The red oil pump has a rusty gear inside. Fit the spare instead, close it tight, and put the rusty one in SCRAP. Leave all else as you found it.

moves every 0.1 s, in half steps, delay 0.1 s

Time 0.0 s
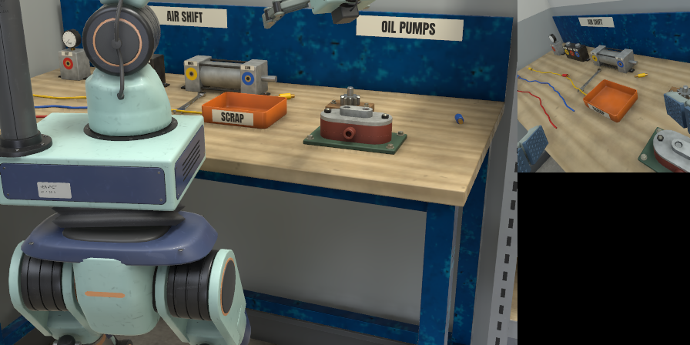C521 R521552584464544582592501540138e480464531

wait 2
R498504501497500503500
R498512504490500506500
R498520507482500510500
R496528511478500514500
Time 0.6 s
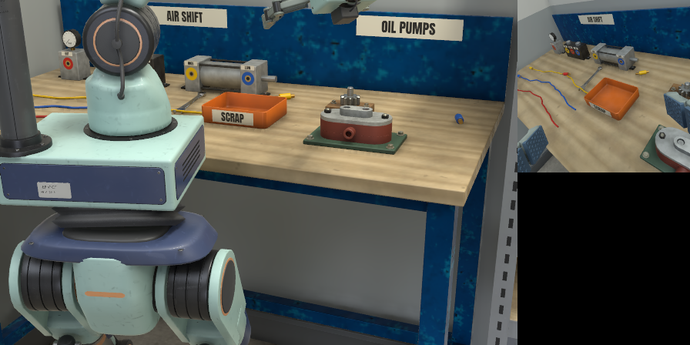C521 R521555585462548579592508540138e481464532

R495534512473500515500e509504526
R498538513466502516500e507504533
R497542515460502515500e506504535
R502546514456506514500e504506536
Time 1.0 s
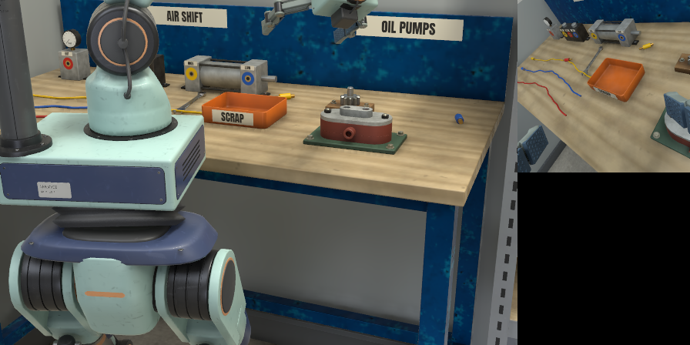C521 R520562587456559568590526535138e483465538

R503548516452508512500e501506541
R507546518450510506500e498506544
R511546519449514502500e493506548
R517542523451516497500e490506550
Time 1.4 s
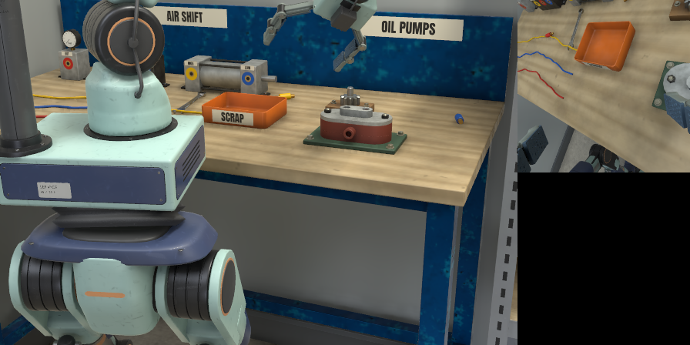C521 R522573591455579543589544513138e483467548

R519536526453518491500e487506550
R523530530454520486500e482506550
R524522535460520481500e478508548
R525516539466520479500e475508545
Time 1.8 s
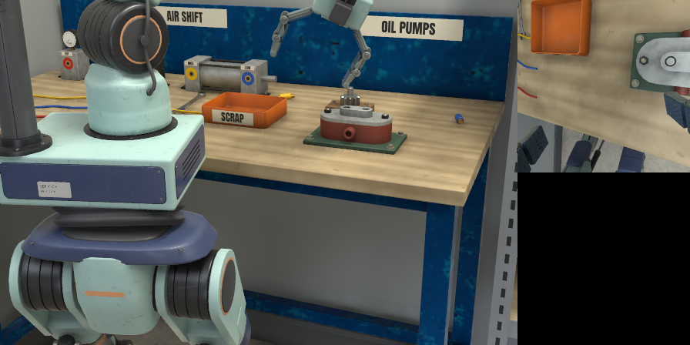C521 R526580597465591521592538489138e480468559

R524510543472520476500e473506542
R523506546479520476500e471506537
R522502544485518476500e472506535
R519498541487516479500e474504528
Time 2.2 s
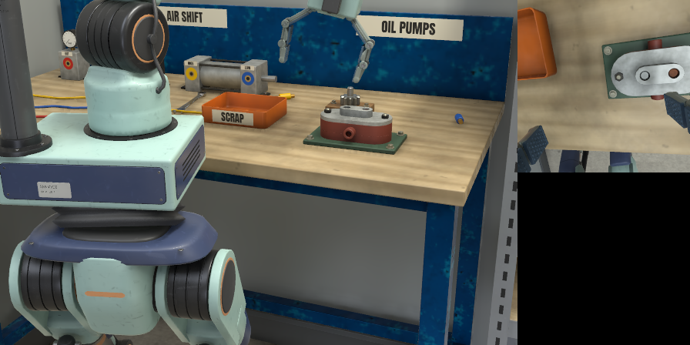C521 R532582606484598506594517469138e474470568

R514494538492512481500
R510494533494510484500
R506496526497508487500
R504496517498504491500
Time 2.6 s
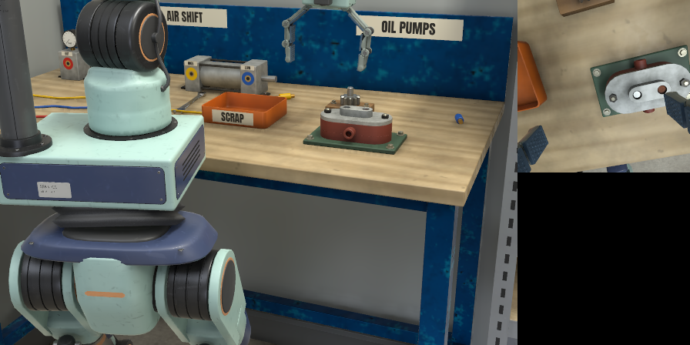C521 R535580615498600500591502459138e470471572

hold
hold
hold
hold
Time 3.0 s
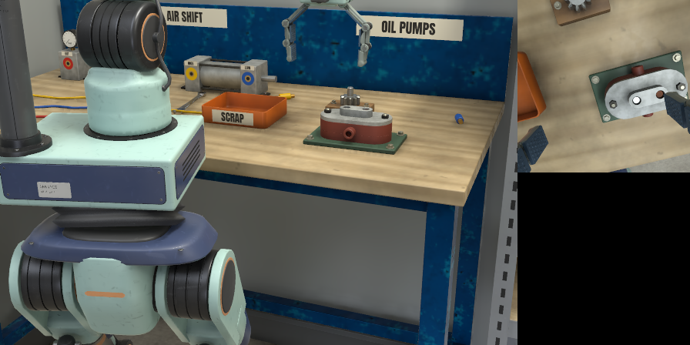C521 R535580615500600500591500459138e469471573

R499512496500500500460
R502524490500500500460
R504534486500500500460
R504540483500500500460
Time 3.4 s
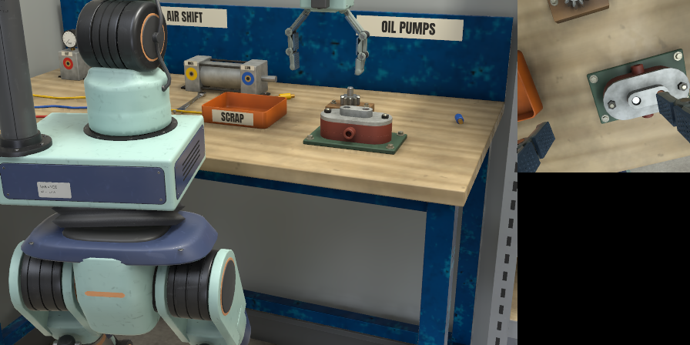C521 R536586613500600500591500459105e470472574

R501540483500500500460
R500536484500500500460
R501528489502500499460
R502520490502500499460
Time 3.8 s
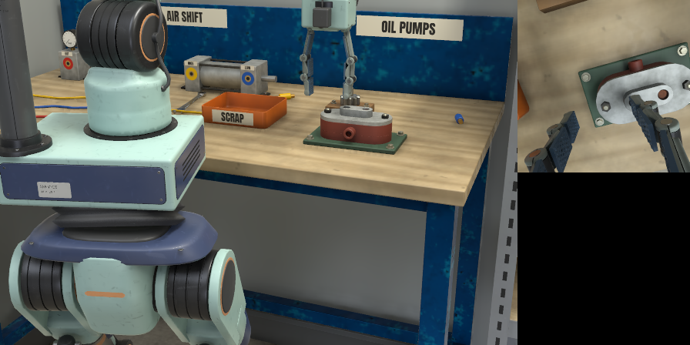C521 R536593610500600500591500459047e472473575

R502510493500500500467
R502502499
hold
hold
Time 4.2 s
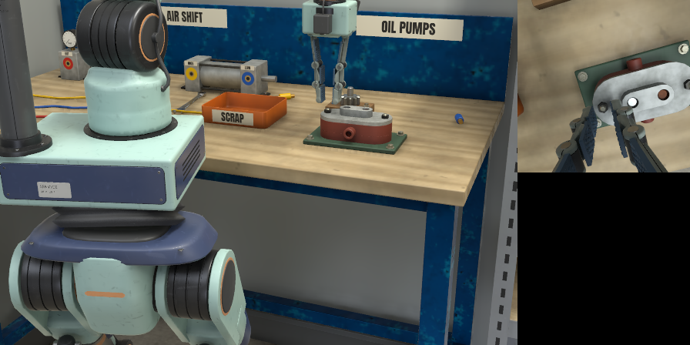C521 R536594610500600500591500459021e473473575

R500514500500502500500
R500524500
R498526501500502500500
R498518501
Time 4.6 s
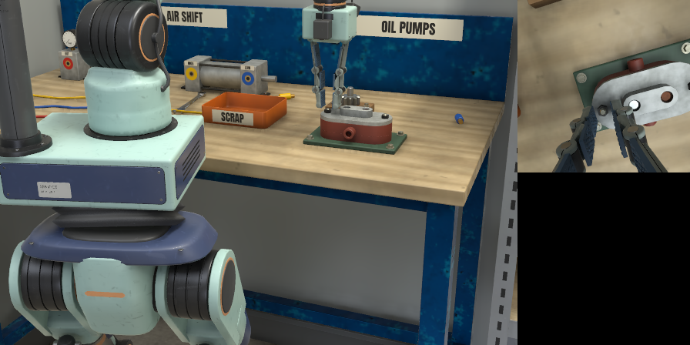C521 R536598610500600500591500458021e474475577

R500510500
hold
hold
R499502498500500500479
hold
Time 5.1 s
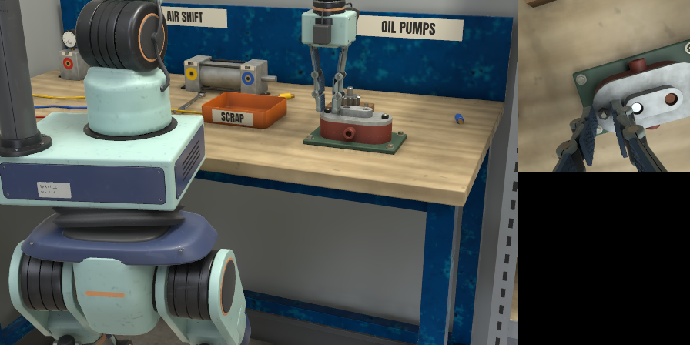C521 R536599610500600500591500458021e474475577

R500500500
hold
hold
hold
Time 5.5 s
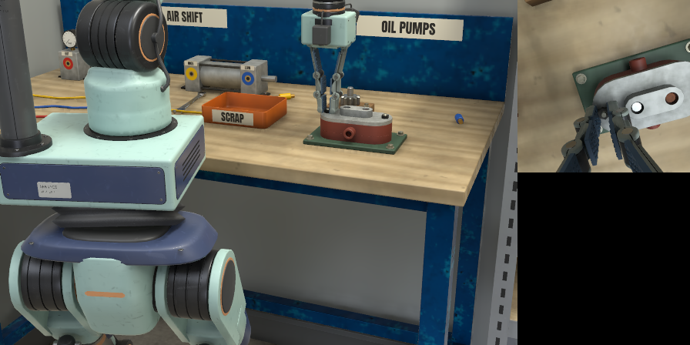C521 R536599610500600500591500458012e474475577

R501498502500474500500
R501498502500426500500
R500498500500392500500
R500498500500384500500
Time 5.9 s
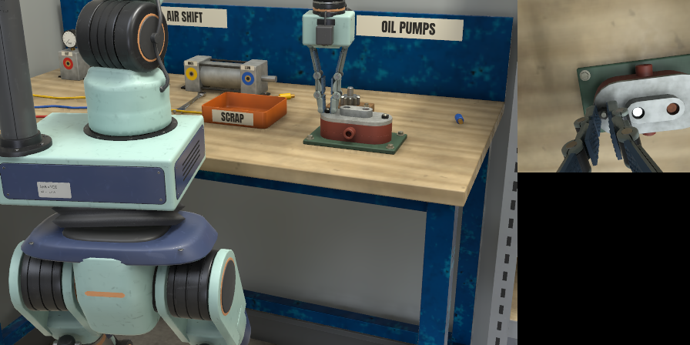C521 R536599610500600500600500505012e477474575

R500498500500384500500
R501498502502384499500
R501498502502382499500
R501498502502384499500
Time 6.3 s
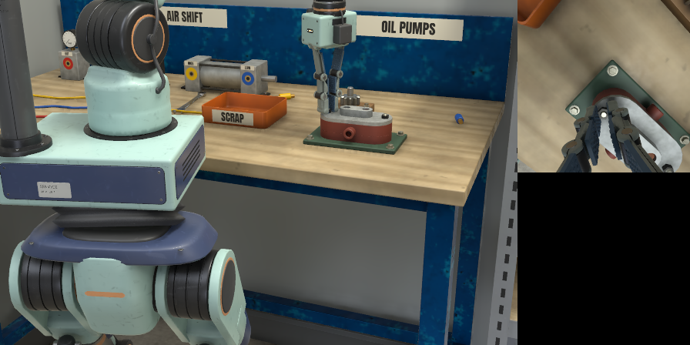C521 R536599610500600500568500574012e481474570

R501498502502384499500
R501498502502384499500
R501498502502382499500e522498471
R501498502502384499500
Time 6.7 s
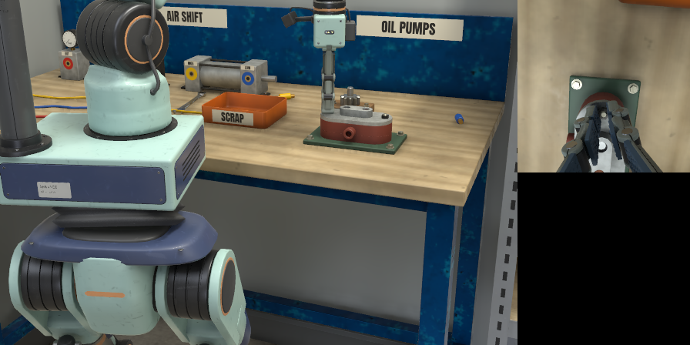C521 R536599610500600499486501599012e486473565

R501498502502382499500
R501498502502384499500
R500498503502384499500
R500498503502384499500
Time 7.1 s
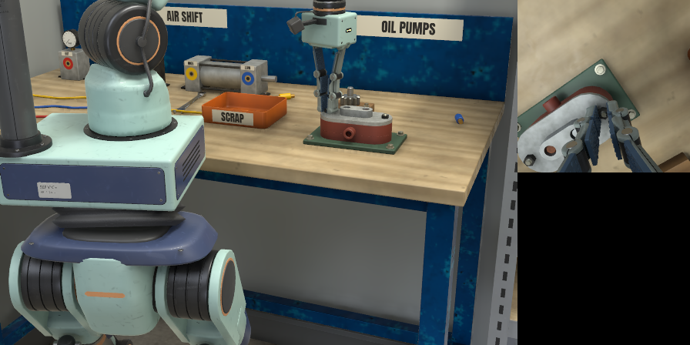C521 R536599610500600499414500550012e490474560

R500498503503384500500
R500498503503382500500
R500498503502384499500
R500498503502384499500e527506469
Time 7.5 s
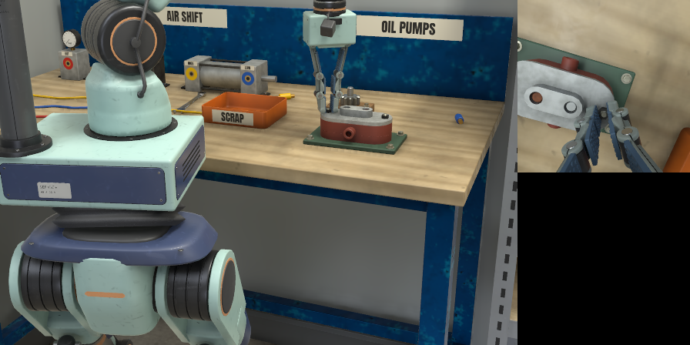C521 R536599610500600499411500454012e495475555

R498498501503382500500
R498496501503382500500
R498496501502384499500
R498496501502382499500
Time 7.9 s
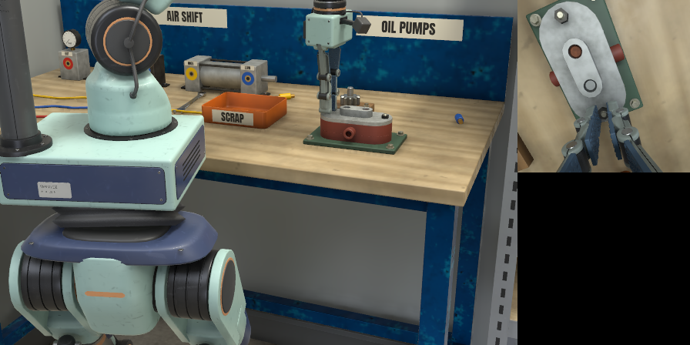C521 R536599610500600499468499405012e501477549

R498496501503408500500
R498496501503456500500
hold
hold
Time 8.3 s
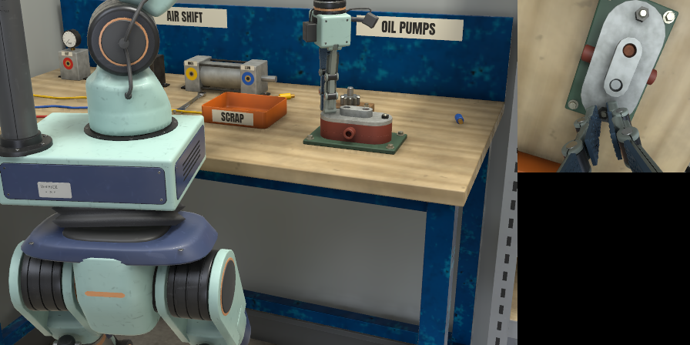C521 R536599610500600500521500402012e504478546

R498496501500502500510
R498496501500500500507
hold
hold
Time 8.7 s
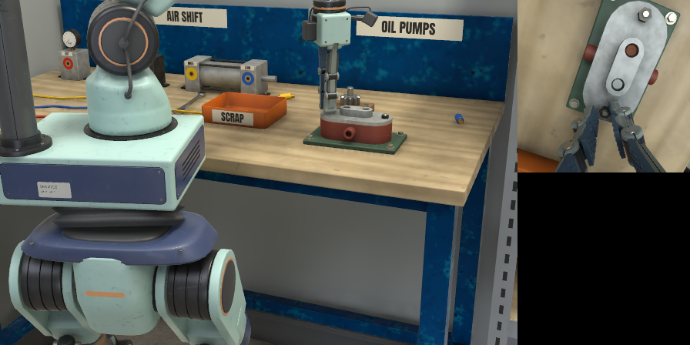C521 R536599610500600500522500402019e503478547

R499502498500510500500
R500502500500550500500
R500502500500592500500
R500500500501612502500
